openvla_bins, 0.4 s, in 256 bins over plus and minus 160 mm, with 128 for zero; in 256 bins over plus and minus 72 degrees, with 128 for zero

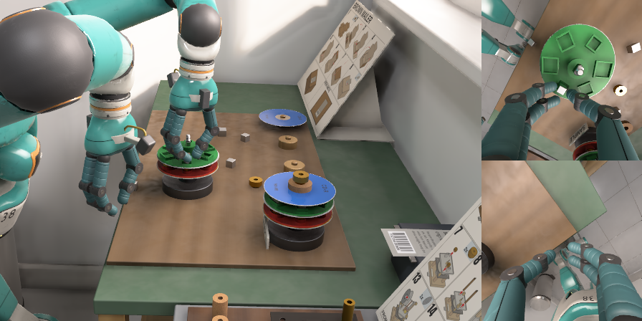R -199 62 947, -5 90 43, -55 33 -77, 18, tips 0 -18 145, 12 18 147, -12 17 147. L -95 -15 1102, -11 90 42, 83 -15 54, 11, tips 0 16 146, 12 -15 148, -12 -10 145. Base. Camera 567, 5 -90 -43

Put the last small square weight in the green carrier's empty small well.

126 113 168 128 128 128 37 128 128 128 128 128 128 128 128 128 146 97 136 128 135 131 44 128 129 128 128 127 128 128 124 129 128 128 128
